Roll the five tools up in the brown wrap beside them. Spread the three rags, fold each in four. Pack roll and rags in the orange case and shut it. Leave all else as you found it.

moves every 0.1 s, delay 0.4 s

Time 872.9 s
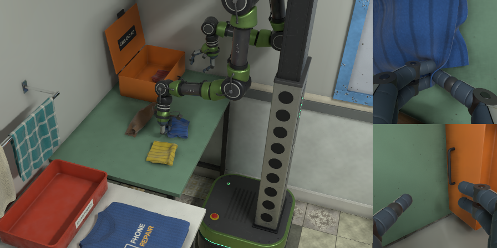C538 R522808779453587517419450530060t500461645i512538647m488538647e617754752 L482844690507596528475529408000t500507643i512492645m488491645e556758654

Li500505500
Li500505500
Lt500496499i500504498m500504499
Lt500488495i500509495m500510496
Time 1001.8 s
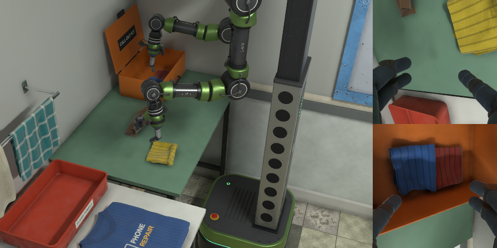C538 R469802780507589544532456584089t500446646i512553646m488553647e556751762 L463810641464588530568547443061t500540646i512461647m488461647e555758655

L502506494501511501500t500495500i500505500m500505500
L502507493501512501500t500494499i500504499m500504499
L503507492501513501500t500499500i500501500m500501500
L503507492501514501500
L504508492501515501500t500501500
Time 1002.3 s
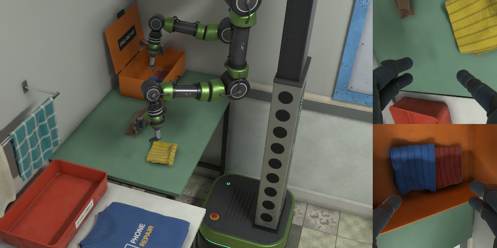C538 R469802780507589544532456584089t500446646i512553646m488553647e556751762 L463810640465588532565547441055t500537646i512464647m488464647e554758655

L504509492501515501500
L504510492501516501500
L504510492502516501500
L505510493502517501500
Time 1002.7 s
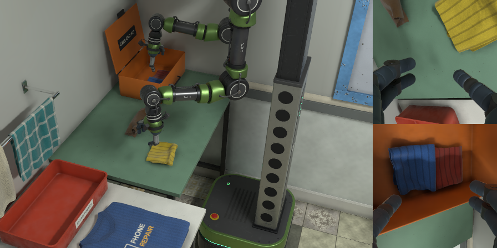C538 R469802780507589544532456584089t500446646i512553646m488553647e556751762 L463813638470587538554549432050t500534646i512467647m488467647e553758655

L505511493502517501500
L506512494501517501500
L506512495501517501500
L506512495501518501500
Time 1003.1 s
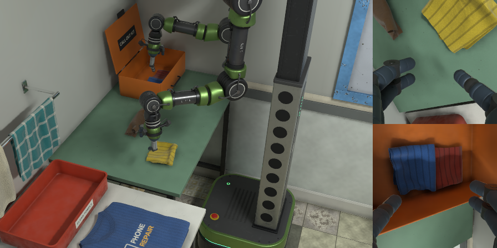C538 R469802780507589544532456584089t500446646i512553646m488553647e556751762 L465817635478586546538551423050t500534645i512466647m488467647e551758654

L507512495502518501500
L507512495502518501500
L508513495502518500500
L508513496502518500500
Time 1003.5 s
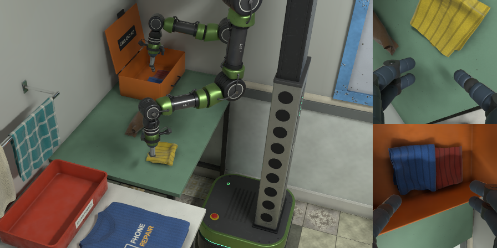C538 R468802780507589544532456584089t500446646i512553646m488553647e556751762 L466821633486585551522553418050t500534645i512466647m488467647e549758653

L507513496502517500500
L506513497501516500500
L506514497501514500500
L506514499501513500500
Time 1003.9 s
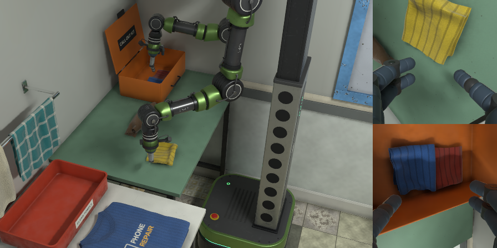C538 R469802780507589544532456584089t500446646i512553646m488553647e556751762 L469826631498583555503555417050t500534645i512466647m488467647e547757652

L506514500501511500500
L506513502501510500500
L506513504501508500500
L505513505501507500500
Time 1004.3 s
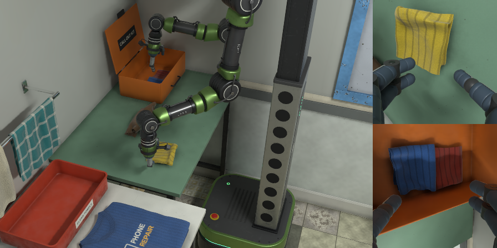C538 R468802780507589544532456584089t500446646i512553646m488553647e556751762 L471831630510582556487557419050t500534645i512466647m488467647e544757650

L505512506501506500500
L503508504
L502503502500502500500
hold
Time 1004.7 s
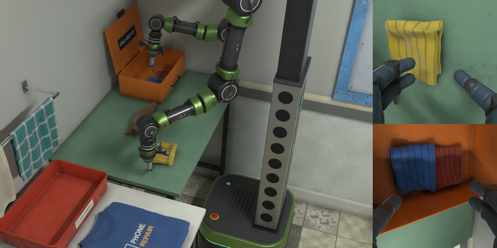C538 R468802780507589544532456584089t500446646i512553646m488553647e556751762 L473836630517581556477558422050t500534645i512466647m488467647e542757649

hold
hold
L502500502499500501500t500501500
L503500503497500501500t500502500i500499500m500499500
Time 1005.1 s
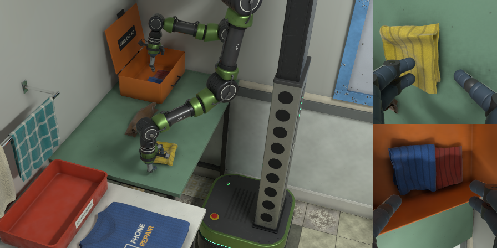C538 R468802780507589544532456584089t500446646i512553646m488553647e556751762 L474839632521580556473559424050t500534645i512466647m488467647e542757649

L504501506496500502500
L504500507495500502500t500502500i500498500m500498500
L505501508494500502500
L504500508494500503500t500502500i500498500m500498500
L505501509494500503500
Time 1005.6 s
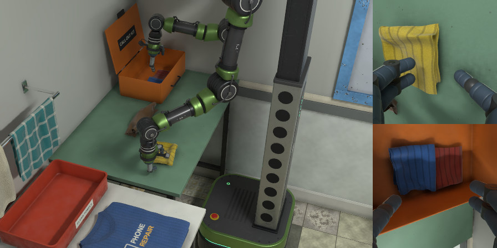C538 R468802780507589544532456584089t500446646i512553646m488553647e556751762 L474840632520581554472558423051t500535645i512466647m488466647e542757650

L504501508494500502500t500502500i500498500m500498500
L504501508495500502500
L504501508495500502500
L505501508496500502500
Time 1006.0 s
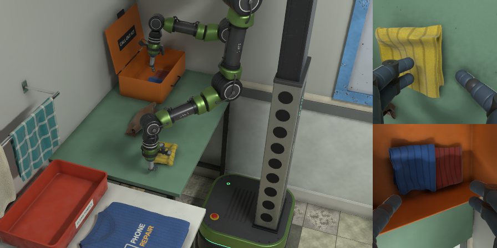C538 R469802780507589544532456584089t500446646i512553646m488553647e556751762 L475840634518585549471552420054t500536645i512465647m488465647e547757652

L505501508497500501500
L504501508498500501500
L504501509498500501500
L503501508
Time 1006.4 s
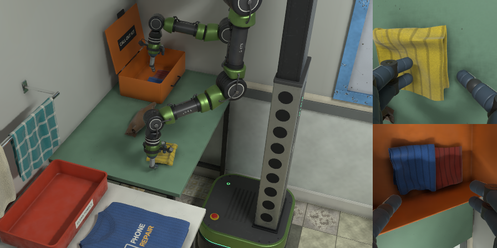C538 R469802780507589544532456584089t500446646i512553646m488553647e556751762 L476841637516589543469545416057t500538645i512463647m488463647e551758654

L503501506499500500500
L502501503502500499500t500501501
L502500501504500498500t500499501i500501500m500501500
L501499499508500497500
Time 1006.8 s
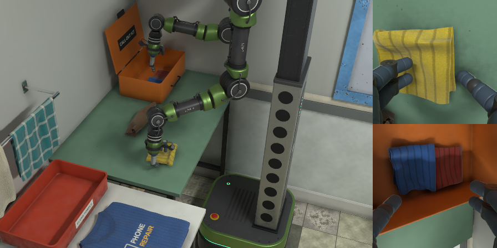C538 R469802780507589544532456584089t500446646i512553646m488553647e556751762 L477841640514591539468541415058t500538645i512463647m488463647e555758655

L501499499511500496500t500499500
L500499498513500496500
L500498498513500495500i500501500
L500498498513500495500
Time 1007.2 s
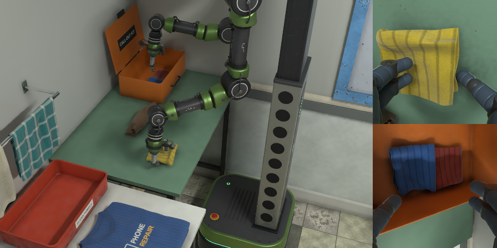C538 R469802780507589544532456584089t500446646i512553646m488553647e556751762 L478841640515591540469542415058t500538646i512463647m488463647e555758655

L501498498513500495500t500499500
L501498498513500496500t500500501i500501500m500501500
L501498498513500496500t500500501
L500498499513500496500t500501500i500502500m500502500
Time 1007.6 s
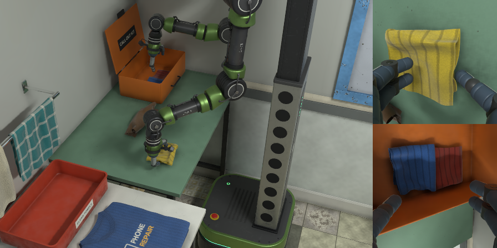C538 R469802780507589544532456584089t500446646i512553646m488553647e556751762 L477840640519584551471554421055t500536645i512464647m488464647e550758653

L500499499513500496500t500499500i500501500m500501500
L500499499512500496500i500502500m500502500
L501499499511500496500i500501500m500501500
L501498500509500496500t500496499i500504499m500503499
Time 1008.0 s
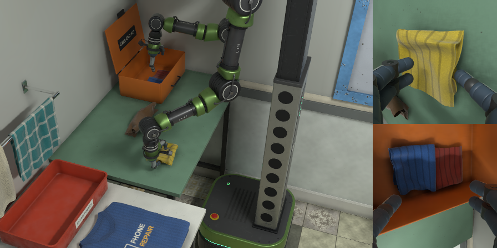C538 R469802780507589544532456584089t500446646i512553646m488553647e556751762 L477839640524572565475569432053t500535646i512465647m488464647e541757649

L502498502507500497500t500499500i500501500m500501500
L503499504i500501500m500502500
L502499505502500500500
L502499503501500500500t500501500m500501500
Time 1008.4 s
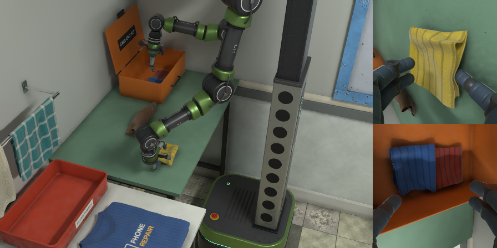C538 R468802780507589544532456584089t500446646i512553646m488553647e556751762 L477839640527561575479580443050t500533646i512466647m488466647e535755645

hold
hold
hold
L501500501t500499500i500501500
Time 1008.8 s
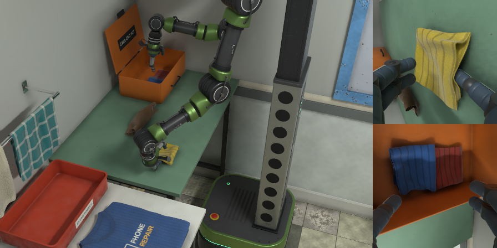C538 R468802780507589544532456584089t500446646i512553646m488553647e556751762 L478839640529556578481583447048t500533646i512468647m488468646e534755644

L501500502
L502500504t500495499i500503499m500503499
L503499505499500500500t500498500i500502500m500503500
L503499505t500495499i500504500m500504500
L503500504499500501500t500499500i500502500m500502500
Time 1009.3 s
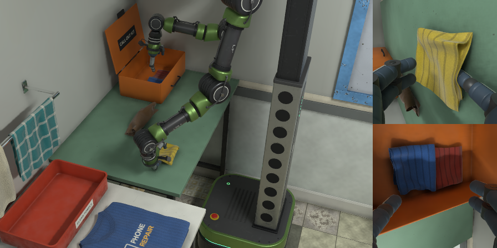C538 R468802780507589544532456584089t500446646i512553646m488553647e556751762 L478839641529556578481583448048t500533646i512468647m488468646e533755644

L503500504t500496500i500503500m500502500
L503500504t500500501i500501500m500500501
L502500504t500501500
L502500503499500500500t500502500
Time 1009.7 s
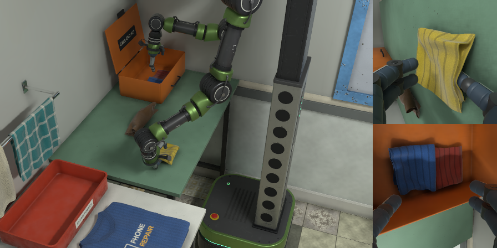C538 R468802780507589544532456584089t500446646i512553646m488553647e556751762 L478839642529556577481583447040t500529645i512471646m488471646e535755645

Lm500501500
hold
L501499501
hold
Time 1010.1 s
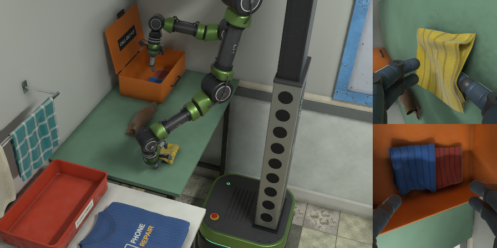C538 R469802780507589544532456584089t500446646i512553646m488553647e556751762 L479839643528557577480582447039t500528645i512472646m488471647e536756646

hold
L501500500499500501500t500499500m500502499
L501501500498500501500t500494498i500505499m500506498
Lt500497500i500503500m500504500
L501500501498500501500t500497500m500502500
L501500500497500501500t500491498i500507499m500507499
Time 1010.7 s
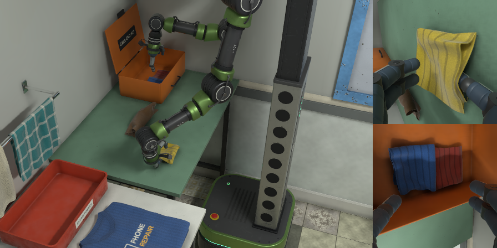C538 R468802780507589544532456584089t500446646i512553646m488553647e556751762 L479839644528557577480582446040t500529645i512472646m488472647e536756646

L501501500495500502500t500496500i500504500m500504500
Lt500497501i500504501m500504501
L501500500497500501500t500499500i500501500m500501500
L500500499496500501500t500491497i500507498m500507498
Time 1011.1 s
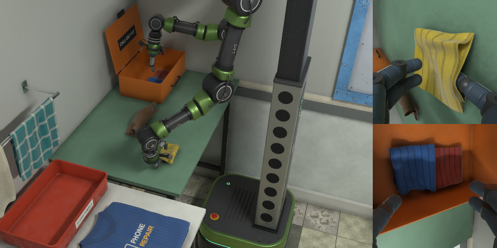C538 R468802780507589544532456584089t500446646i512553646m488553647e556751762 L479840644528560575479580444032t500525645i512476646m488476646e537756646

L501501499495500502500t500497501i500505500m500505500
L501501500496500502500i500503501m500503501
Lt500500502i500502501m500502501
L501500501497500501500t500496500i500504500m500504500
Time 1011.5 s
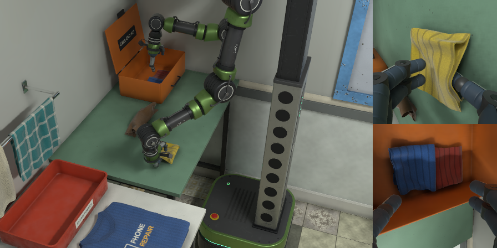C538 R469802780507589544532456584089t500446646i512553646m488553647e556751762 L479840643527563573478577440022t500520644i512480646m488481646e539756648

L501500500495500502500t500495500i500505500m500505500
L501501499t500495500i500505500m500504500
L501501498497500501500t500495500i500505500m500504500
Lt500495500i500505500m500505500
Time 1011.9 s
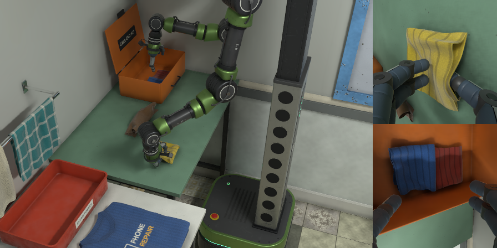C538 R469802780507589544532456584089t500446646i512553646m488553647e556751762 L479841643526567570477574437014t500517645i512485647m488486646e541757649

L500500500t500495500i500505500
Lt500495500i500505500m500505500
Lt500494500i500506500m500506500
Lt500498499i500507499m500507499
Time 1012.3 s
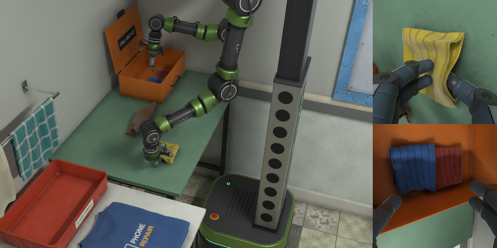C538 R469802780507589544532456584089t500446646i512553646m488553647e556751762 L479842642525571566476571434002t500510646i512491647m488491647e542757650

Lt500494498i500506498m500505498
Lt500485493i500512495m500511495
Lt500477488i500517491m500517491
Lt500474486i500520490m500519490
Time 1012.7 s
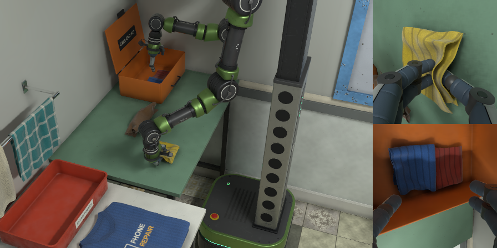C538 R468802780507589544532456584089t500446646i512553646m488553647e556751762 L478842642525571566476571434000t500510647i512493649m488493648e542757650

hold
Li500519490
L501498500
L502493502499500501500
L502488504498500501500
